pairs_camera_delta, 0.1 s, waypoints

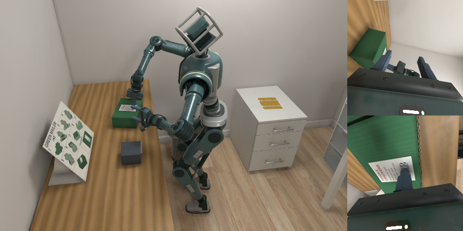R -277 -61 1909, -20 88 44, 98 20 4, 0. L -241 -19 1683, -83 -31 47, -1 -82 -57, 70. Base. Camera 1119, -1 -83 -56

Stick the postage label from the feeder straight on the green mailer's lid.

R: position x=+1 y=+5 z=+3 rotation rx=-0.2 ry=+0.4 rz=+0.3 | L: position x=+0 y=+0 z=+1 rotation rx=+0.3 ry=-0.2 rz=-0.1 | base forward=+0 left=+0 turn_left=+0.0
